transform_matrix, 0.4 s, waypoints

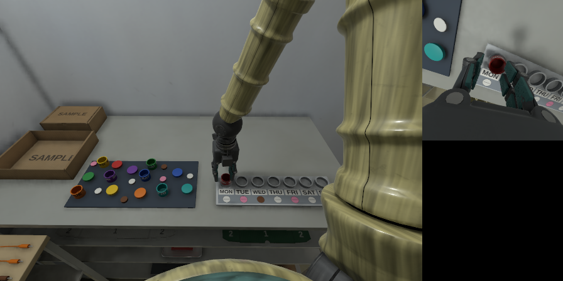R 510 -260 74, 0 0 -100, -32 -95 0, 45. Base. Head -24 42. Camera 125 -36 640, 67 -30 -67, -41 -91 0
matrix: 0.947 -0.322 0.005 0.510 -0.322 -0.947 0.002 -0.260 0.004 -0.003 -1.000 0.074; gripper: 0.045
base: 0.000 0.000 0.000
head: -0.426 0.738

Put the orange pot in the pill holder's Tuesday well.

matrix: 0.947 -0.322 0.003 0.553 -0.322 -0.947 0.001 -0.138 0.002 -0.002 -1.000 0.082
head: -0.423 0.738
